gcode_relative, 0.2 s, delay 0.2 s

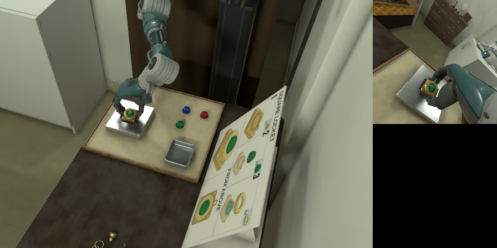R 543 -125 58, 0 -2 -100, 24 -97 1, 42, tips 15 18 124, 24 75 126, 6 75 125, -10 41 66, -21 39 60. Base. Camera 1157 337 901, -59 -25 -77, -44 90 4

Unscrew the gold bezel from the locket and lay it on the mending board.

G91 G1 X0.0 Y0.0 Z0.0 A0.0 B0.0 C0.0 S21.7
M100 (thumb) 0.5 5.7 -1.4
M100 (index) -0.3 -2.2 -1.2
M100 (middle) 0.0 -1.3 -1.4
M100 (ring) 0.1 -0.3 -2.0
M100 (little) -0.6 0.1 -1.6
